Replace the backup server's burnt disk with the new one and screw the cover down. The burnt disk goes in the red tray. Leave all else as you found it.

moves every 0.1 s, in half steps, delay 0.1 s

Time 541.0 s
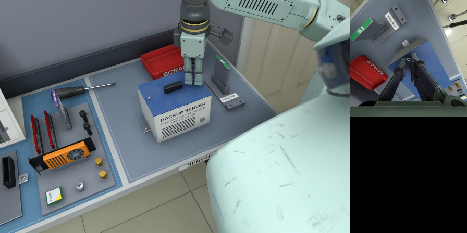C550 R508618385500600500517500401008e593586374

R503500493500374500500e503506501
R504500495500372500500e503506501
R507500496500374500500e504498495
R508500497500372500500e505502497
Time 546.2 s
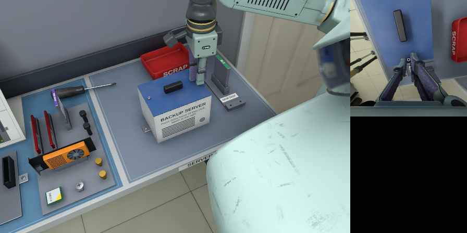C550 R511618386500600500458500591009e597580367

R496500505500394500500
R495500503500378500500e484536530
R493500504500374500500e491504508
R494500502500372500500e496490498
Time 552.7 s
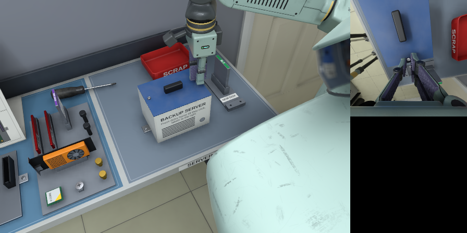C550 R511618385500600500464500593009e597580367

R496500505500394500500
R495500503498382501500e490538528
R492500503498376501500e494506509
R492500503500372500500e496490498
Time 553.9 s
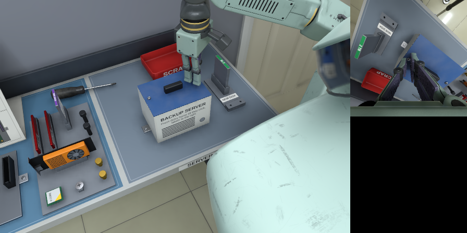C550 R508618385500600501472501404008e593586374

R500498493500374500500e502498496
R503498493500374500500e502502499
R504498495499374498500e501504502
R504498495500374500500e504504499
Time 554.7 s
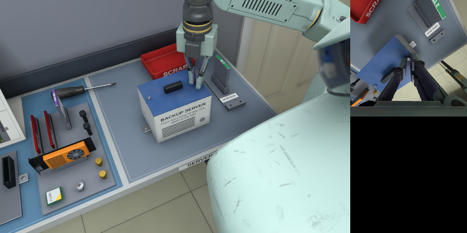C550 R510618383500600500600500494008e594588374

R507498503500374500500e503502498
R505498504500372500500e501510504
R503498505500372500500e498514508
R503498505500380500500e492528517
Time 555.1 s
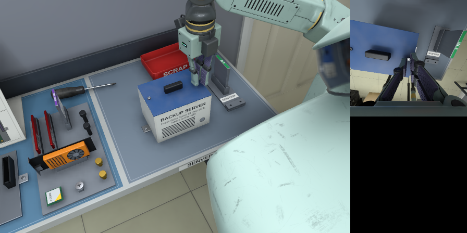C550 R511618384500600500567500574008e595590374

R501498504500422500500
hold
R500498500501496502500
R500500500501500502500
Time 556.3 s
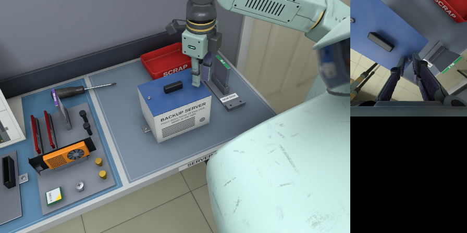C550 R511618384500600500563500578018e596585371

R495500496500622500500
R493500497500628500500e500466478
R493500500500630500500e497492499
R493500500501628502500e496504508
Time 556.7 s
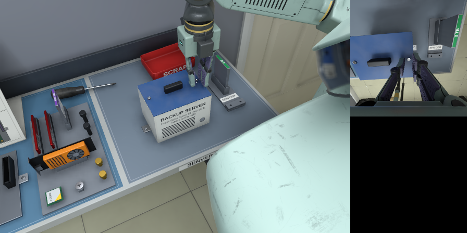C550 R510618383500600500600500501018e596576366

R494500502500626500500e496502505
R494500502500626500500e495500503
R494500506500628500500e492508510
R494500506500626500500e495510511
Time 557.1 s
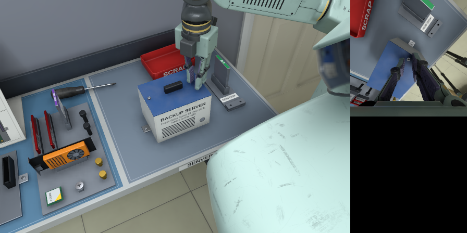C550 R509618384500600500572500431018e595577367

R497500507500628500500e496506508
R500500507500630500500e498500504
R500500507500628500500e500498500
R502500506500620500500e501498497
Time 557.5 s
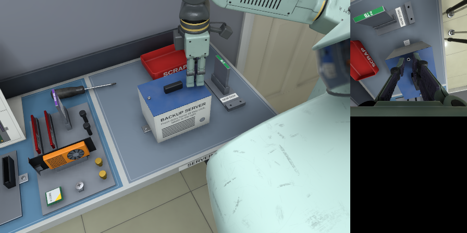C550 R508618385500600500490500401018e594577368

R502500503500578500500
Re501502502
hold
hold
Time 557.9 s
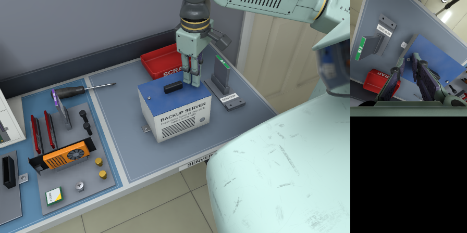C550 R509618386500600500447500415018e595578368

R499500498500480500482
R499500498500462500500
R497500499500458500500
R499500498500458500500e495520515
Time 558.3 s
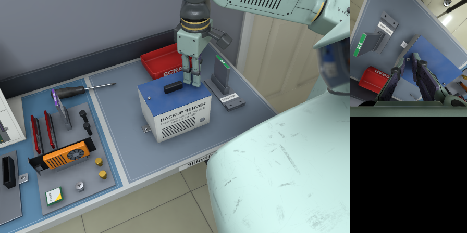C550 R508618385500600500462500408011e594581371

R499500496500430500500
R498500494500396500500e495528518
R500500493500376500500e497516509
R503498493500372500500e501510504
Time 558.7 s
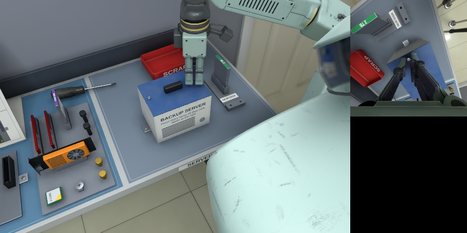C550 R508618385500600500517500402008e593586374

R504498495500374500500e502510503
R504498495500374500500e505500497
R505498497500372500500e508490490
R506498498500372500500e505500497
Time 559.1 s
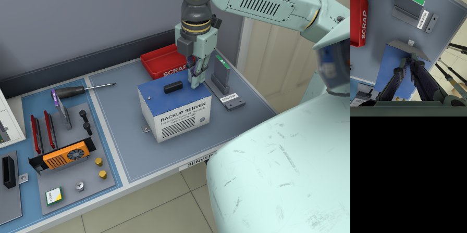C550 R509618383500600500593500462008e594587374

R507498500500374500500e504506499
R506498501500370500500e503506501
R507500503500372500500e504504499
R505500504500372500500e502510503
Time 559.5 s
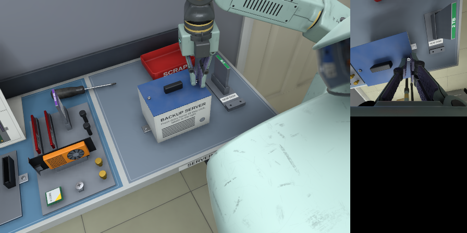C550 R511618383500600500592500538008e595588374

R503500505500372500500e500516507
R503500505500380500500e492530517
R502500503500422500500
R499500503500470500500
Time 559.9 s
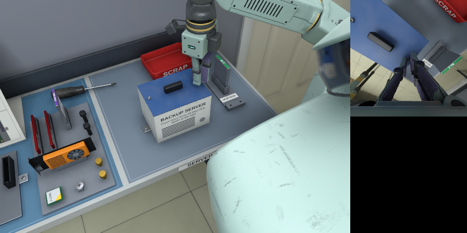C550 R511618384500600500528500596008e594593376

hold
hold
R499486498500516500500
R503474498500532500500
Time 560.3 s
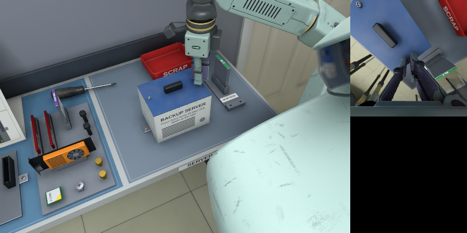C550 R511617384500600500530500596008e593592376

R523470499500556500500e526462466
R548478504500574500500e549462447
R575488508500594500500e569464423
R590496510500606500500e577470409
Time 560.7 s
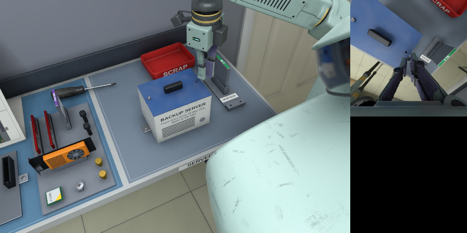C550 R518612385500600500564500576008e602585367

R598504510500614500500e576476400
R590510510500612500500
R576528510500616500500
R556548509499616498500e536502443
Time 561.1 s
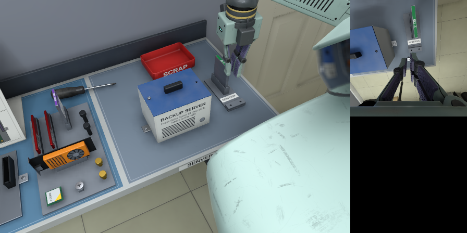C550 R537614387499600500600501507008e615582348

R532572508499616498500e525506462
R512584507500608500500e517520486
R502582503502590499500
R499566503502564499500
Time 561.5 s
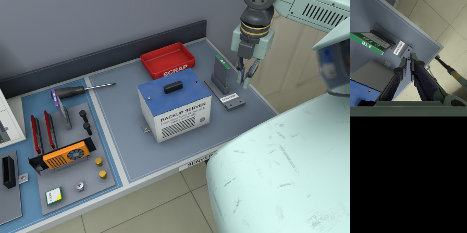C550 R542629388500600500575500434008e619584343

R498548501500536500500
R498534501500516500500
R498520501
hold
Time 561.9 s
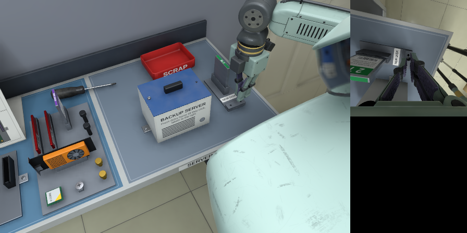C550 R542639389500600500558500418008e620585343

hold
hold
R500502500
R500506500501500502500
R500510500
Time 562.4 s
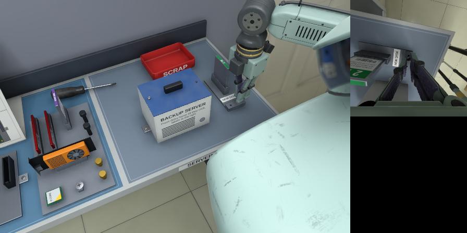C550 R542639389500600500558500418008e620586343

R500512500
R500510500e501498497
R499508498
R500506500
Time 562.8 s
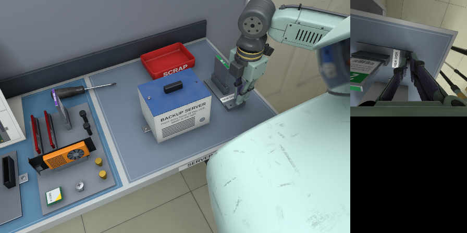C550 R542641389500600501558501418008e620586343

R500506500
R500508500
R500508500
R500508500
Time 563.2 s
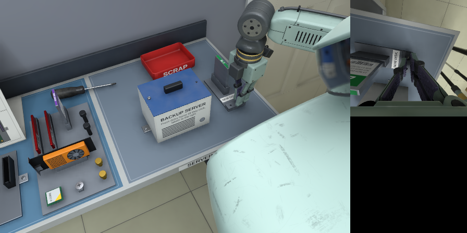C550 R542643389500600500558501418008e620587343

hold
hold
hold
R500500500500500500510
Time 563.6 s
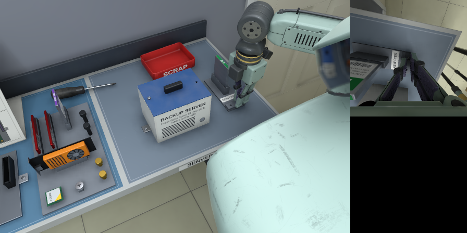C550 R542643388500600500558501418008e620587343

hold
hold
hold
R500490500
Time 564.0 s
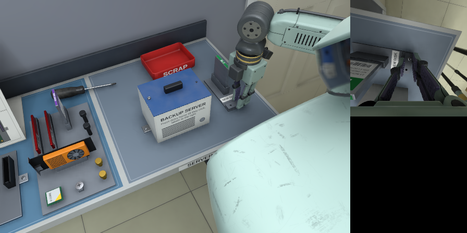C550 R542643388500600500558501418018e620587343

R500472500
R498450501500510500500
R498430501500526500500e490478499
R498414504500552500500e487480506
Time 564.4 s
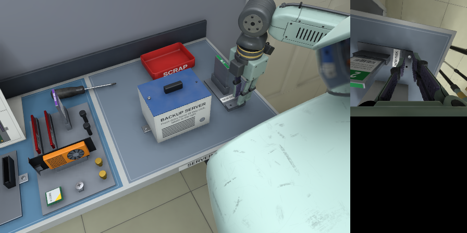C550 R542634389500600501551501414018e619584343

R498398504500582500500e484480513
R489398502498604501500e478490531
R476410499498612501500e471492540
R455436494497610499500e463494553
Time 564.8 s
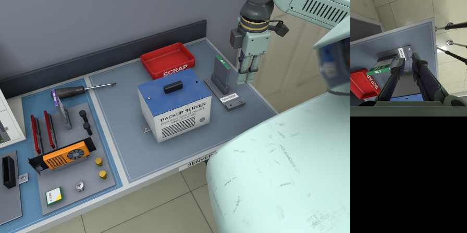C550 R540616389499600501498501400018e615581348

R435462485499608498500e454488557
R419480479499606498500e447484558
R407492475500608500500e441478556
R401498474500606500500e437468546
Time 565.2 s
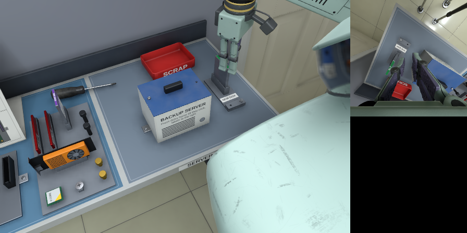C550 R527609386501600500430501428018e605578359

R398502472500608500500e431464541
R402500471501606502500e428474543
R398500469501610502500e419494558
R397500467499610503500e409512569
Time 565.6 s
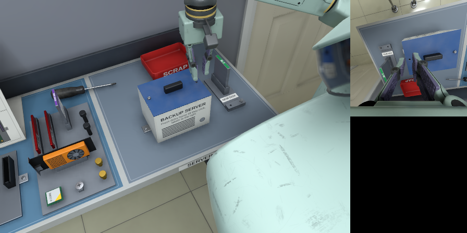C550 R506608380501600501400501495018e589572368

R396502465499610503500e403512564
R403506468501610502500e407500544
R422518472500602500500e429496527
R446530480498588501500e457498514
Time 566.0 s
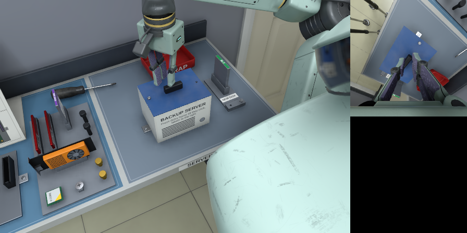C550 R484610373501600500431501572018e570573378

R473536489499566503500e487496502
R491534494501548502500e504494495
R499528498501532502500
R500520500500520500500
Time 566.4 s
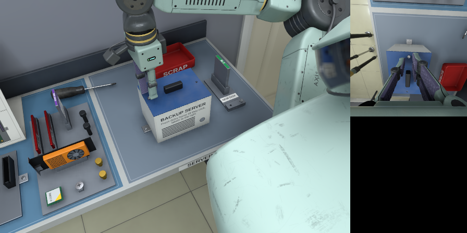C550 R481616371501600500460500592018e569572378

R501510502500510500500
hold
hold
R500500500
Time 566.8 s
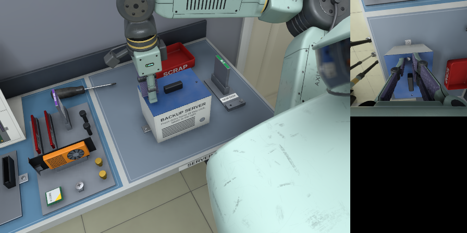C550 R481618371501600500466500594018e569572378

R500502500500500500482
hold
R500504500501500502500
hold
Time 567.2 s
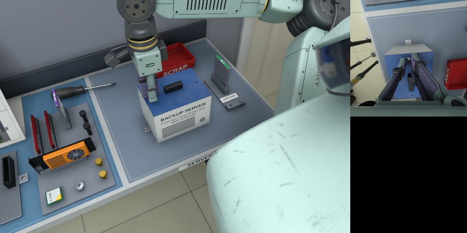C550 R481618371500600500466500594008e570572378

R500502500500484500500
R497502502500440500500
R495502503500398500500
R495502503500376500500e474566541
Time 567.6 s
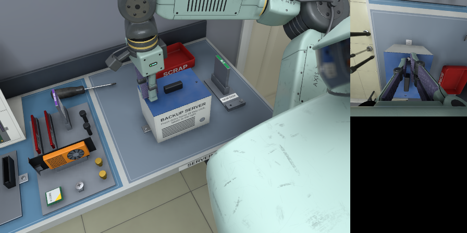C550 R480618372500600500426500568008e568578382

R494502502500372500500
R494502502499370498500e476542525
R493502500499384498500e484524515
R497502499500430500500
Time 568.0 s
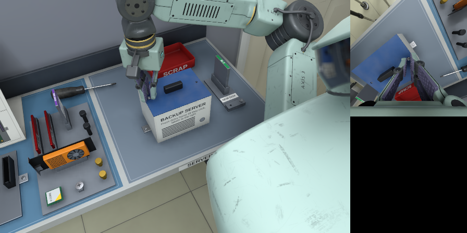C550 R479618372500600500400500492008e563587387

R499502498498474501500
hold
hold
R499502498500474500500e506482491
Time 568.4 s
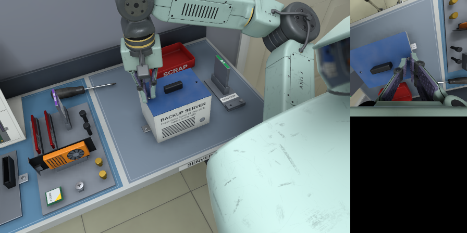C550 R479618372500600500401500487008e563588388

R496502498500444500500e499490496
R496502498500410500500e496500501
R495502496500388500500e489508505
R496502493500374500500e491504504
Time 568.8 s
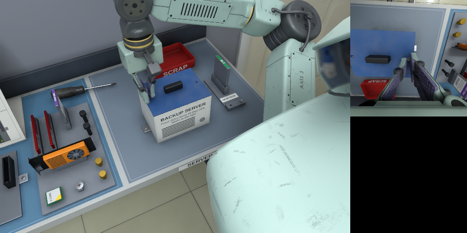C550 R478618372500600500423500436008e562587388

R497502492500372500500e496498501
R497502492500374500500e497498499
R500502493500372500500e499496498
R502502492500374500500e500500500
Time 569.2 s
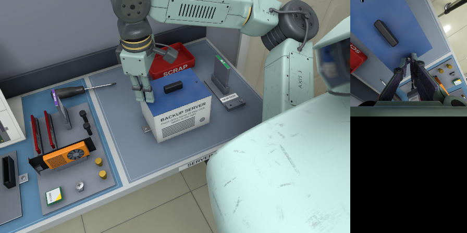C550 R477618370500600500501500400008e561587388

R503502493500370500500e503496498
R506500494500370500500e502500499
R507500496500374500500e501506502
R507500496500374500500e501506502
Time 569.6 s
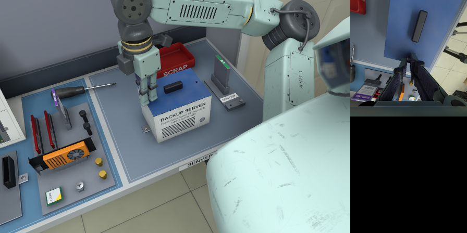C550 R478618369500600500580500440008e562587388

R508500497502374499500e504502499
R507500500502374499500e504506502
R508500502500372500500e504508502
R507500503500374500500e504502499
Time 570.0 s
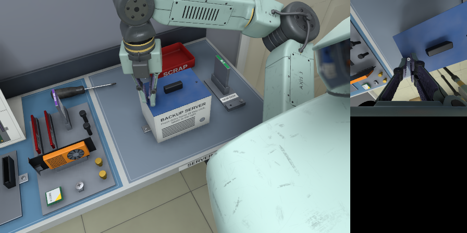C550 R480618369500600500594500535008e562588388

R505500504500374500500e509496496
R506500506500370500500e504502499
R504500507500372500500e503504501
R502500506500370500500e490524511
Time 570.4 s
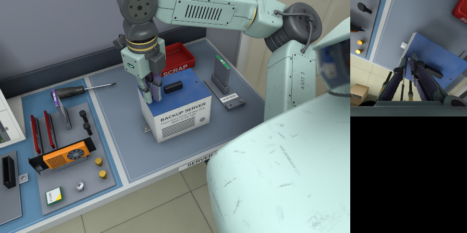C550 R481618370500600500531500595008e564588388

R502500506502378499500
R501500504500422500500
Re492514505
hold
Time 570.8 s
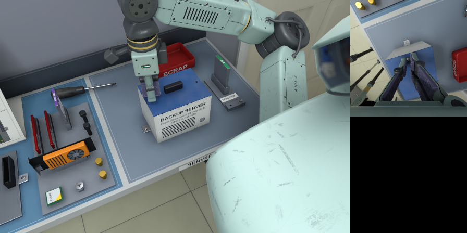C550 R481618371500600500485500599008e560595391

R500500500500500500500
hold
R500500500500502500510
R499498498500520500500e512474490
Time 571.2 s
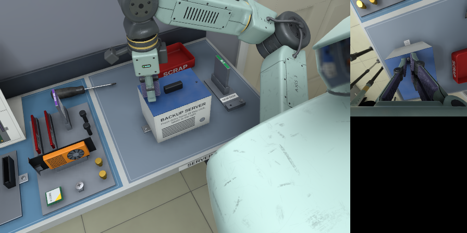C550 R481618371500600500486500599009e561595391

R501498497500542500500
R499498496502574499500e525448476
R498500494500600500500e525442472
R497498495500618500500e525434465
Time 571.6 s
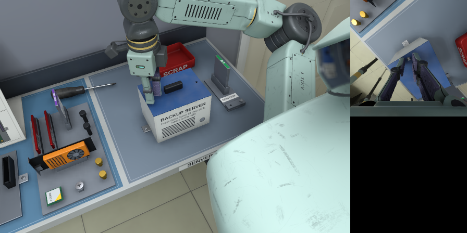C550 R481618370500600500533500594018e565585386

R497498495500622500500
R495500496500626500500e511460476
R495500496500626500500e502484492
R493500497500628500500e496498501
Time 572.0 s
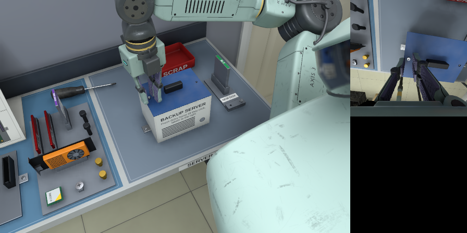C550 R480618369500600500594500535018e567576381

R492500498500628500500e489510509
R493500500500628500500e491508508
R495500503500628500500e493506504
R496500505500630500500e493506504
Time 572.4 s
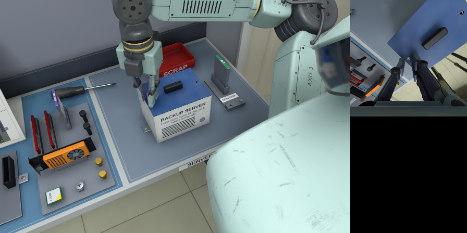C550 R478618369500600500580500440018e565577382

R494500506500628500500e493510507
R494500506500630500500e496498501
R497500507500628500500e499496498
R502500506500628500500e500502500
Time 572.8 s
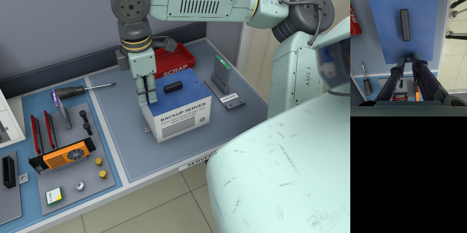C550 R477618370500600500513500401018e565577383

R502500506500628500500e501504502
R503500508500626500500e505496497
R504500507500628500500e505496497
R505500504500630500500e504502499
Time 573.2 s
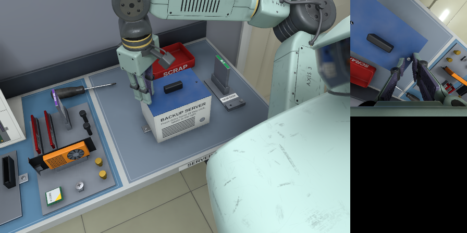C550 R478618372500600500431500428018e566577383

R507500503500628500500e503504501
R507500503500628500500e508496495
R507500500500628500500e510494493
R506502498500630500500e508498497
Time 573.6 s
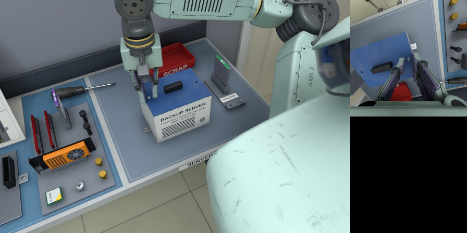C550 R479618372500600500400500510018e567577382

R507502496500628500500
R507502496500630500500e512480485
R504500495500620500500e511478483
R502500499498578501500
